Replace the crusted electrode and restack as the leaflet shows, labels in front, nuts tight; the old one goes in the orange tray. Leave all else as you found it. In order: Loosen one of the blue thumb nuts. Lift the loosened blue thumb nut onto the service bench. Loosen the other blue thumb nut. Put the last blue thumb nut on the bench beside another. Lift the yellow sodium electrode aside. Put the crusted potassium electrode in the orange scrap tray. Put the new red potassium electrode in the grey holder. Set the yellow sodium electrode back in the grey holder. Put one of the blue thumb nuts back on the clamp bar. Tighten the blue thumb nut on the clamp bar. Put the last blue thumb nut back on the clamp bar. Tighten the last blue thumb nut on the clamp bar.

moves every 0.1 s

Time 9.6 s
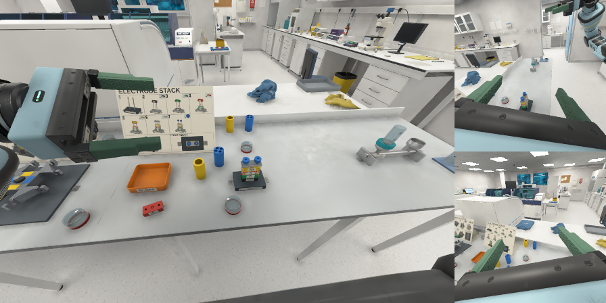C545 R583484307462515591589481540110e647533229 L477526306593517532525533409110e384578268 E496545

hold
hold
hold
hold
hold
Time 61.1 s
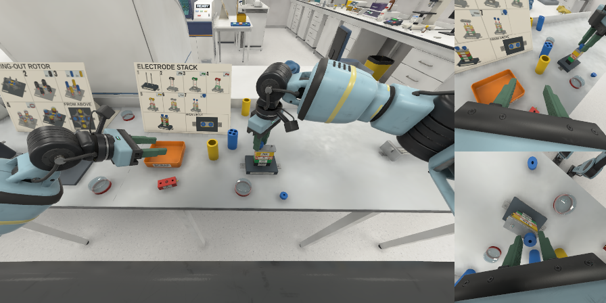C549 R530592340500600500427500431032e594539297 L449586334558558557570500429056e371584247 E500549

R500500500500531500500e500496500
R500500500500545500500
R500500500501551500500
R500500500501552500500
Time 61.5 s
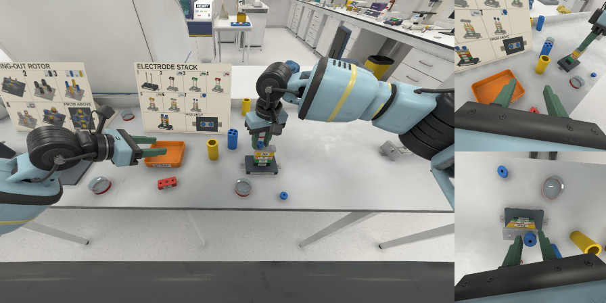C549 R530592340500600500401500484032e594538297 L449586334558558557570500429056e371584247 E500549

R501500500500553500500
R501500500500553501500
R500500500500552500500e499497500
R500500500500552500500
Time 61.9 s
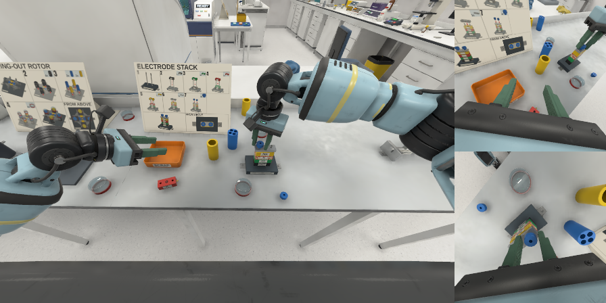C549 R530592340500600500419500559032e594538297 L448586334558558557570500429056e371584247 E500549

R500500501501552500500
R500501500500552500500
R500500500500553500500
R500499500501553500500e500496500
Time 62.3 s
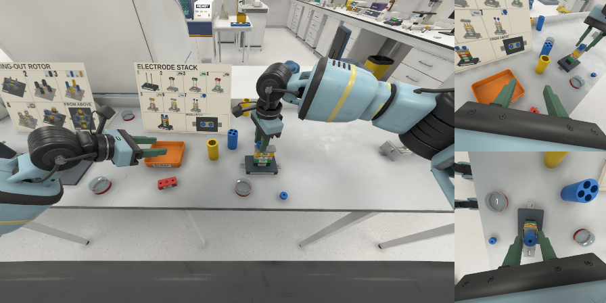C549 R530593340500600500485500599032e594538297 L448586334558558557570500429056e371584247 E500549

R500500500501552500500
R500500500500552501500
R500500500500552501500
R500500500500552500500e499496500
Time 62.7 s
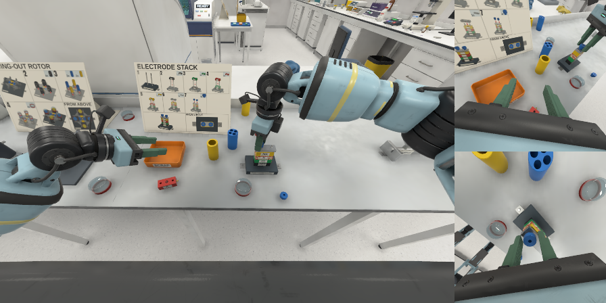C549 R530592340500600500560500580032e594537297 L449586334558558557570500429056e371584247 E500549

R500500500500552500500
R500500500500553500500
R500500500500552500500
R500500500500552500500
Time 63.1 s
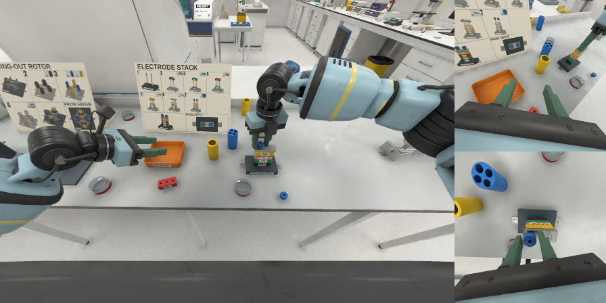C549 R530593340500600500599500514032e594536297 L448586334558558557570500429056e371584247 E500549

R500500500500552500500
R500500500500552500500e499495500
R500500500500552500500
R500500500500553500500
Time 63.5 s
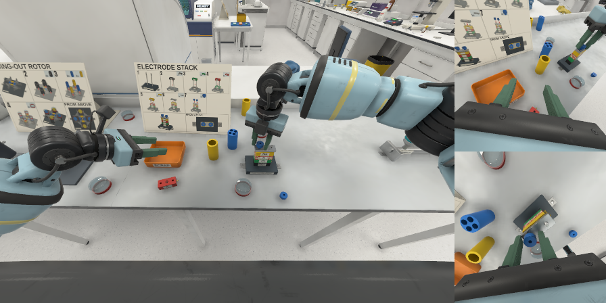C549 R530593340499600500580500440032e594535297 L449586334558558557570500429056e371584247 E500549

R500500500500553500500
R500499500500551500500
R500500500500544500500
R500500500500534500500
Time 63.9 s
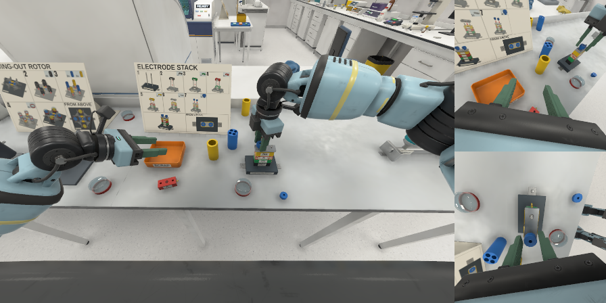C549 R530593340499600500518500402032e594534297 L449586334558558557570500429056e371584247 E500549

R500500500500519500500
hold
R500501500500501499500
R500500500500500499468
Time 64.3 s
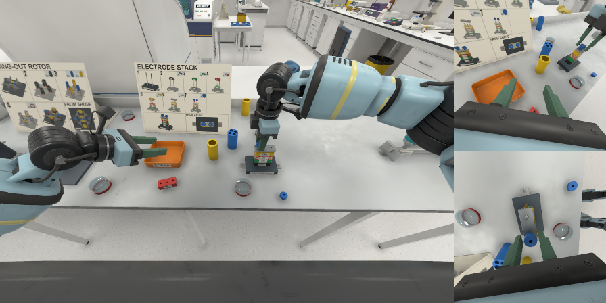C549 R530593340500600500501500400032e594534297 L449586334558558557570500429056e371584247 E500549

Re499495500
R500500500
hold
R500500500500496501500
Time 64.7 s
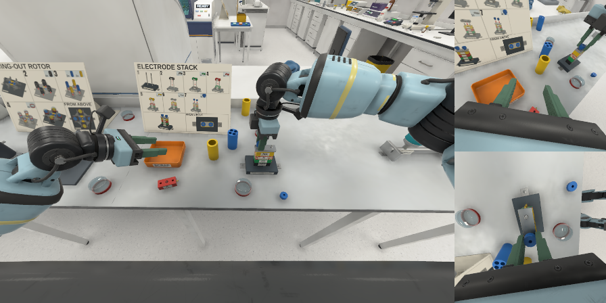C549 R530592340500600500501500400022e594533297 L449586334558558557570500429056e371584247 E500549

R500500500500477500500
R500500500500457500500
R500500500500447500500
R500500500500445500500
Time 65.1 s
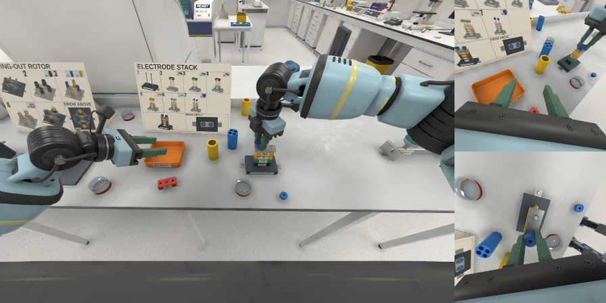C549 R530592340500600500553500415022e594534297 L449586334558558557570500429056e371584247 E500549

R500500500499445500500
R500500500499445500500
R500500500499445500500
R500500500499445500500e500499500
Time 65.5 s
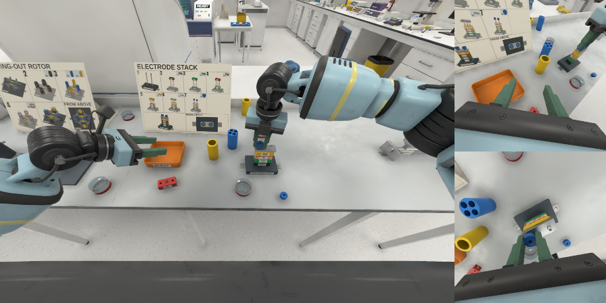C549 R530592340500600500598500482022e594536297 L449586334558558557570500429056e371584247 E500549

R500500499500446500500
R500500499500445499500
R501500499500445499500
R501500500500446499500
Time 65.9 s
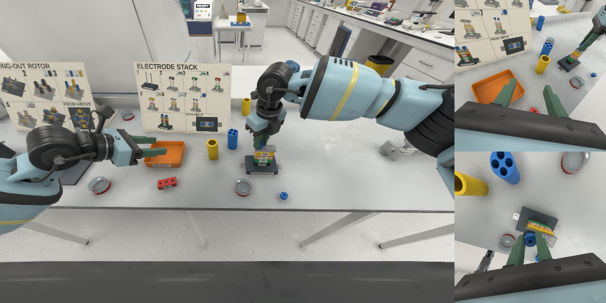C549 R530592340499600500580500560022e594536297 L449586334558558557570500429056e371583247 E500549

R501500500500445499500
R501500500500445499500
R501500500500445499500
R501500500500445499500e499498500
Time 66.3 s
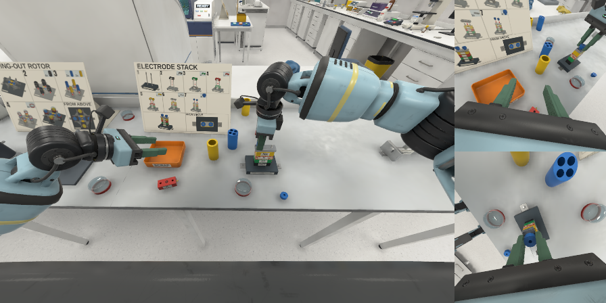C549 R530592340499600500510500599022e595537297 L449586334558558557570500429056e371584247 E500549

R501500500500446499500
R501500500500445499500
R501500500500445499500
R501500500500445499500
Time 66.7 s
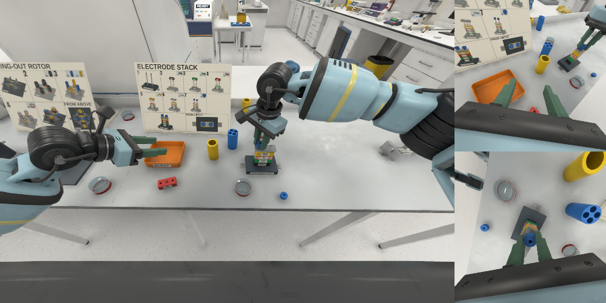C549 R530592340499600500434500575022e594538297 L449586334558558557570500429056e371584247 E500549

R501500500500445499500
R501500501500445500500
R501500501500446500500e500498500
R500500501500446500500
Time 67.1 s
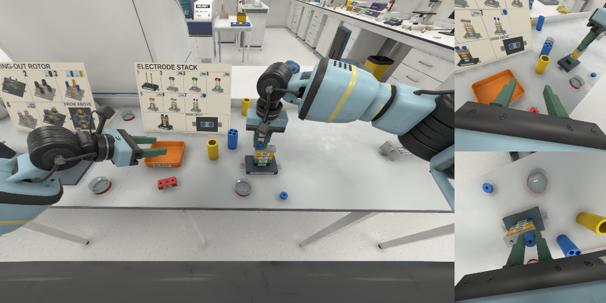C549 R530592340500600500400500503022e594538297 L449586334558558557570500429056e371584247 E500549

R500500501500445500500
R500500501500448500500
R500500501500461500500
R500500501501477500500
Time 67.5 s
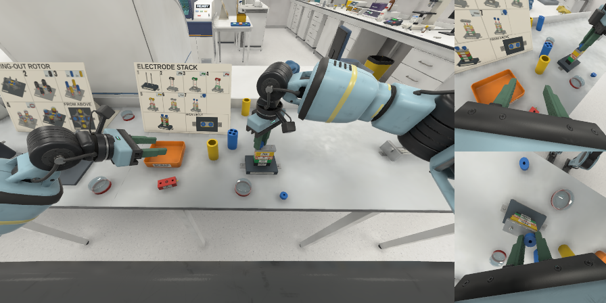C549 R530592340500600500423499436022e594539297 L449586334558558557570500429056e371584247 E500549

R500500501501489500500
hold
hold
R500500501500500500510
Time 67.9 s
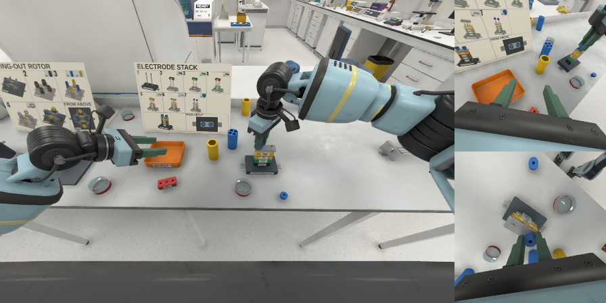C549 R530592340500600500430500428022e594539297 L449586334558558557570500429056e371584247 E500549

hold
hold
hold
R500500499501502500500
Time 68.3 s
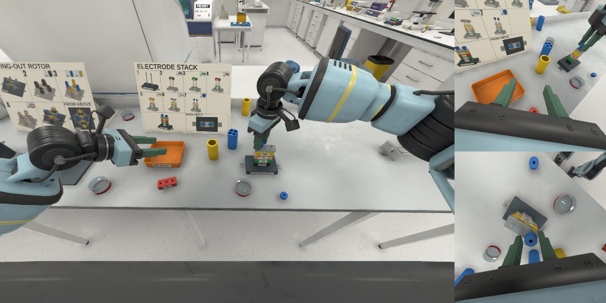C549 R530592340500600500430499428032e594539297 L449586334558558557570500429056e371584247 E500549

R500500499501507500500
R500500500500515500500
R500500501500531500500
R500500500500545500500e499496500
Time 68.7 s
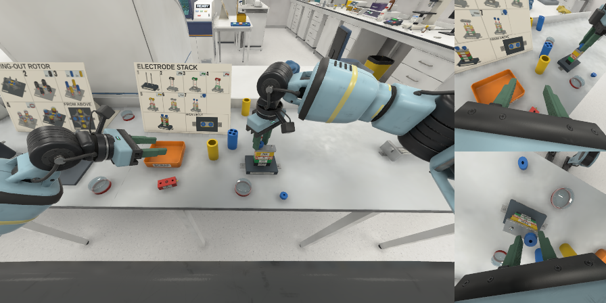C549 R530592340500600500414500449032e594539297 L449586334558558557570500429056e371584247 E500549

R500500500500551500500
R500499500500552500500
R500501499500552500500
R500500500500552500500
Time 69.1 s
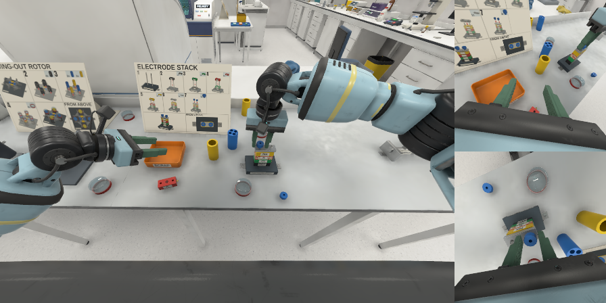C549 R530592340500600500403500524032e594538297 L449586334558558557570500429056e371584247 E500549

R500500500500552500500
R500500500500552500500e500497500
R500500500501553500500
R500500500501552500500
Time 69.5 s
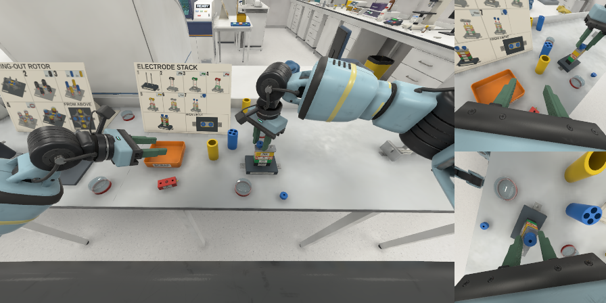C549 R530592340500600500448500586032e594537297 L449586334558558557570500429056e371584247 E500549

R500499500501552501500
R500500500500553501500e501496499
R500500500500553500500
R500499500500552500500
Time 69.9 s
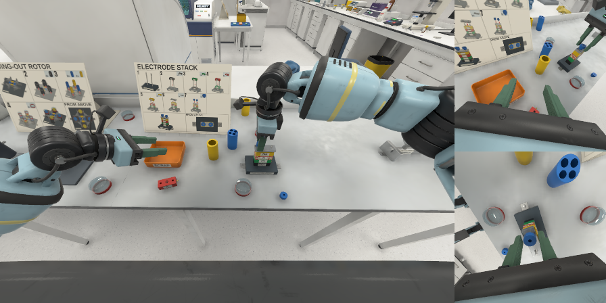C549 R530592340500600500525500597032e594536297 L448586334558557557570500429056e371584247 E500549

R500501500500552500500
R500500500500552500500
R500500500500552500500
R500500500500553500500
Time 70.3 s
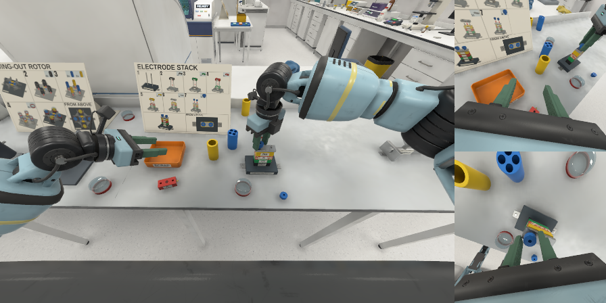C549 R530592340500600500586500551032e594537297 L449586334558558557570500429056e371584247 E500549

R500500500501552500500e500495500
R500500500501552500500
R500500500500552500500
R500500500500552500500
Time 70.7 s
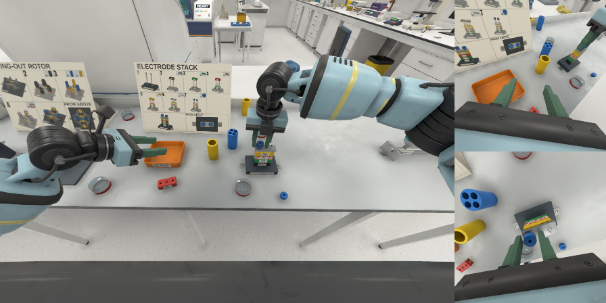C549 R530592340500600500597500475032e594535297 L449586334558558557570500429056e371584247 E500549

R500500500500552500500
R500500500500552500500
R500500500500552500500e500495499
R500500500500551500500
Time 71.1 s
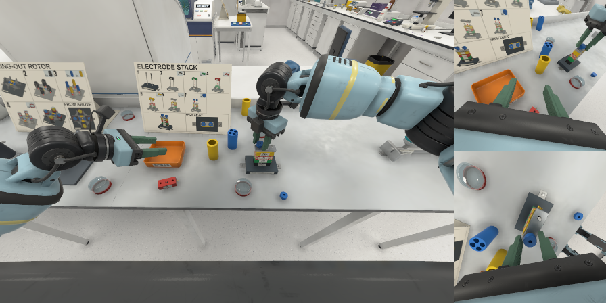C549 R530592340500600500550500414032e594534297 L448586334558558557570500429056e371584247 E500549

R500499500500544500500
R500501500500534500500
R500500500500519500500
R500500500500507500500
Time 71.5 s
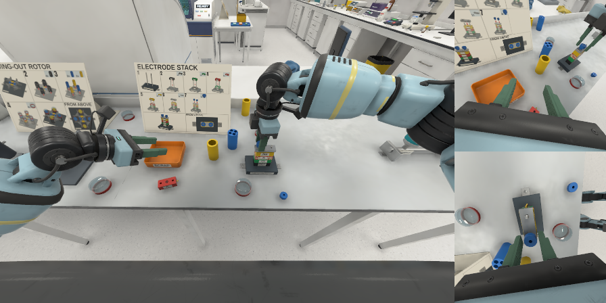C549 R530592340500600500502500400032e594534297 L449586334558558557570500429056e371584247 E500549

hold
R500500500500500500468
hold
hold
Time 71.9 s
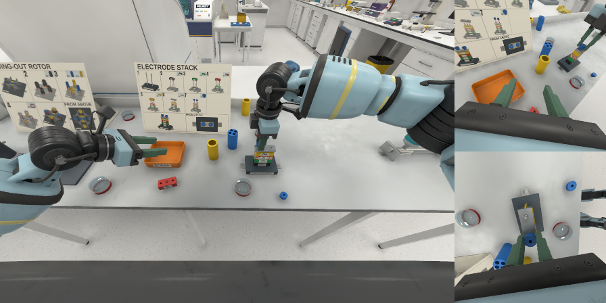C549 R530592340500600500500500400022e594534297 L449586334558558557570500429056e371584247 E500549

hold
R500500500500496500500
R500500500500477500500
R500500500500456500500
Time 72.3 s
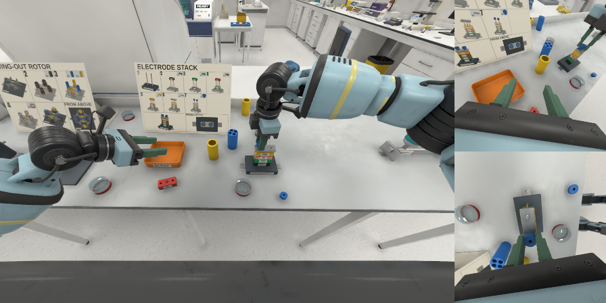C549 R530592340500600500515500401022e594534297 L449586334558558557570500429056e371584247 E500549

R500500500500447500500
R500500500500446500500e502500499
R500500500500445500500
R500500500500445500500
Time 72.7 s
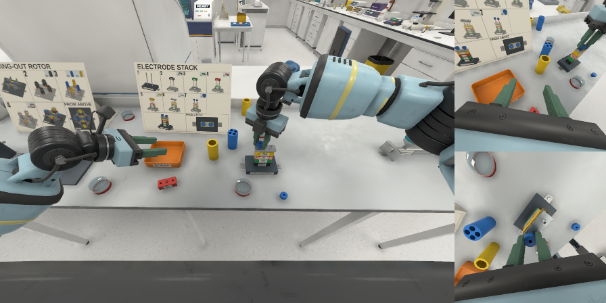C549 R530592340500600500582500443022e594535297 L449586334558558557570500429056e371584247 E500549

R500500500500445500500
R500500500500445500500
R501500500500445500500
R501500500500445500500
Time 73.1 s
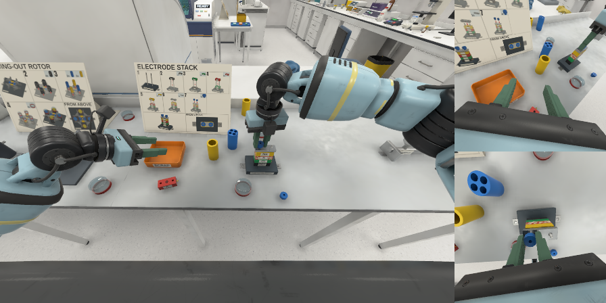C549 R530592340500600500598500522022e594536297 L449586334558558557570500429056e371584247 E500549

R501500500500445499500e500499500
R501500500500445499500
R501500500500445499500
R501500500500445499500
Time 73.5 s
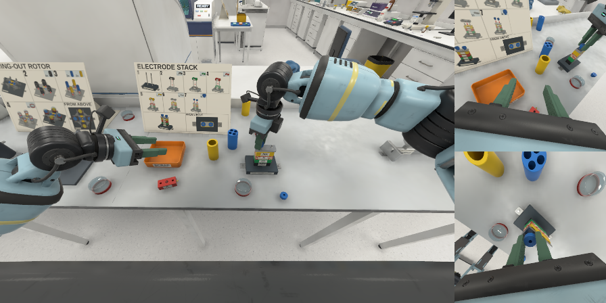C549 R530592340499600500550500587022e594537297 L449586334558558557570500429056e371584247 E500549

R501500500500445499500
R501500500500445499500
R501501500500445499500e499499500
R501501500500445499500
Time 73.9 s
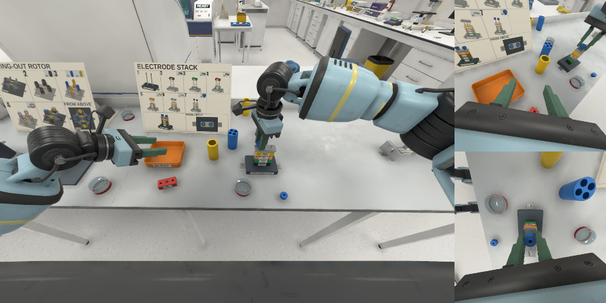C549 R530592340499600500470500595022e594538297 L449586334558558557570500429056e371584247 E500549

R501501500500445499500
R501501501500445499500
R501501501500446499500
R501501501500446500500
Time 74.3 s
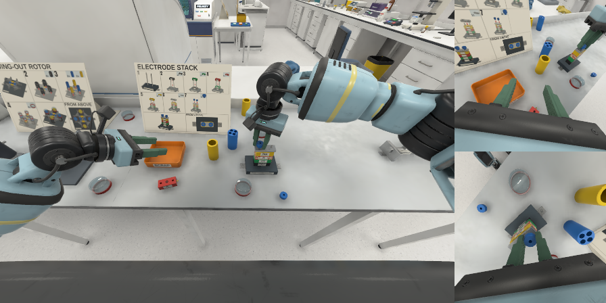C549 R530592340500600500409500542022e594539298 L449586334558558557570500429056e371584247 E500549

R501501501500445500500
R501501501500445499500e500498500
R500501501500445500500
R500501501500448500500
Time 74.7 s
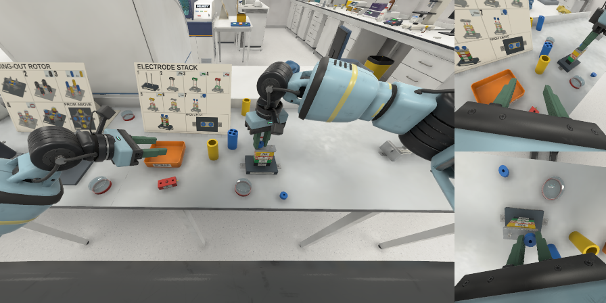C549 R530592340500600500407500462022e594538297 L449586334558558557570500429056e371584247 E500549

R500500501500461500500
R500500501500477500500
R500500501500489500500
hold
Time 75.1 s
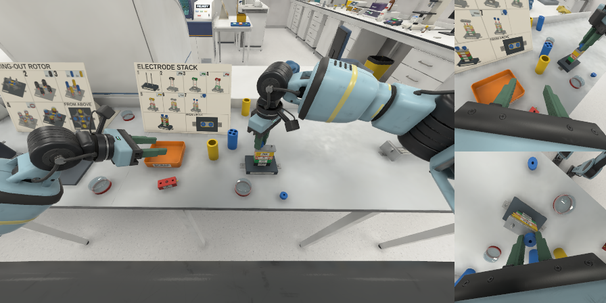C549 R530592340500600500430500429022e594539297 L449586334558558557570500429056e371584247 E500549

hold
R500500501500501500510
hold
hold
